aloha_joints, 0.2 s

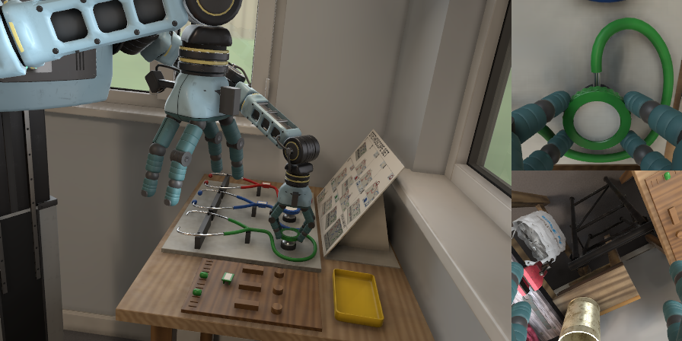R joints 81 17 -67 75 -104 108 144, 535 -69 334, 0 0 -100, 0 100 0, 112, tips 19 -66 131, 19 66 131, -19 66 131, -19 -66 131. L joints 33 62 -55 80 -111 69 42, 444 421 42, -1 0 -100, 89 45 -1, 40, tips 19 28 130, 19 -28 131, -19 -27 131, -19 28 131. Torso joints 844. Base. Camera 869 -473 522, -49 81 -31, 83 54 9
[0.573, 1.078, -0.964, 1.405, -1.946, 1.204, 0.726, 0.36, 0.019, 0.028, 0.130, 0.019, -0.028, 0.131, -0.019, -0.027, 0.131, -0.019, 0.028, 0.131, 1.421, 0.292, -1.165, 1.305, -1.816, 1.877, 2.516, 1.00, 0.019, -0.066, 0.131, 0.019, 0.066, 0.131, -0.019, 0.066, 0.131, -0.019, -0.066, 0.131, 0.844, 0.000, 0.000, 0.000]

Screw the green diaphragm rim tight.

[0.599, 1.095, -1.006, 1.413, -1.927, 1.182, 0.140, 0.23, 0.019, 0.018, 0.128, 0.019, -0.013, 0.127, -0.019, -0.011, 0.126, -0.019, 0.012, 0.127, 1.421, 0.291, -1.165, 1.304, -1.817, 1.877, 2.516, 1.00, 0.019, -0.066, 0.131, 0.019, 0.066, 0.131, -0.019, 0.066, 0.131, -0.019, -0.066, 0.131, 0.844, 0.000, 0.000, 0.000]
